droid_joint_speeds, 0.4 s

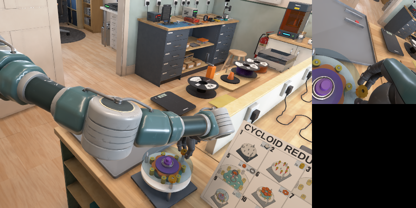R joints 77 76 -92 67 -49 67 97, 499 -464 121, -1 0 -100, 48 87 0, 23, tips 15 29 125, 24 67 126, 5 67 126, -10 43 56, -22 42 51. Torso joints 774. Base. Camera -46 -775 659, 65 56 -51, 70 -70 12

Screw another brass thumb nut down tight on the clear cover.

[0.10, -0.78, -0.02, -1.08, -0.37, 1.43, -1.87, 0.65, 0.000, -0.014, 0.000, -0.003, 0.006, 0.000, 0.002, 0.016, -0.002, 0.001, -0.005, 0.013, 0.002, -0.008, 0.015, 0.000, 0.000, 0.000, -0.002]
